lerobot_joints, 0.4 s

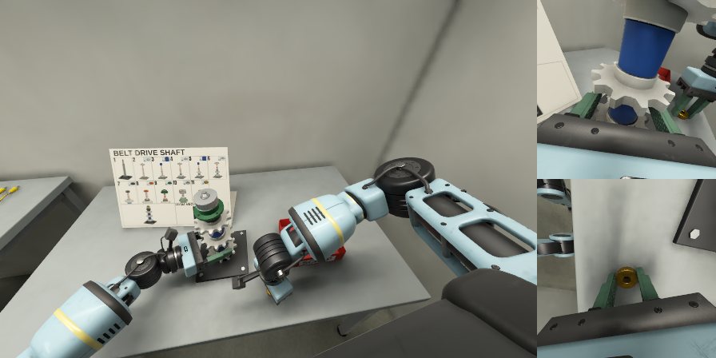R joints 106 26 -115 115 -112 69 -10, 371 -92 752, 1 -1 -100, 96 27 1, 35. L joints 60 32 -57 85 -50 34 -89, 527 22 821, 23 -96 -17, -97 -24 0, 80. Torso joints 417. Base. Head -17 40. Camera 190 -25 1334, 73 -23 -64, -29 -96 0
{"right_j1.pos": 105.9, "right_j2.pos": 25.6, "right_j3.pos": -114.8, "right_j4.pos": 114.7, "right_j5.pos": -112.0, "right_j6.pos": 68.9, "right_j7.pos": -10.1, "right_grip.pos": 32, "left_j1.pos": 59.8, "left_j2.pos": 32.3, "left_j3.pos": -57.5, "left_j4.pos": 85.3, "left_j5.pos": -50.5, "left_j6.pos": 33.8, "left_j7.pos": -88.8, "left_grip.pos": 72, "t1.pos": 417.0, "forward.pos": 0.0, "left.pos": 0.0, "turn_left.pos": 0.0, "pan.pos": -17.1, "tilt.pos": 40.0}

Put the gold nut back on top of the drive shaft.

{"right_j1.pos": 108.6, "right_j2.pos": 26.4, "right_j3.pos": -113.4, "right_j4.pos": 117.3, "right_j5.pos": -109.2, "right_j6.pos": 70.7, "right_j7.pos": -12.3, "right_grip.pos": 23, "left_j1.pos": 58.7, "left_j2.pos": 35.1, "left_j3.pos": -56.1, "left_j4.pos": 87.5, "left_j5.pos": -49.6, "left_j6.pos": 34.8, "left_j7.pos": -88.9, "left_grip.pos": 72, "t1.pos": 417.0, "forward.pos": -0.2, "left.pos": 0.0, "turn_left.pos": 0.0, "pan.pos": -17.1, "tilt.pos": 40.0}
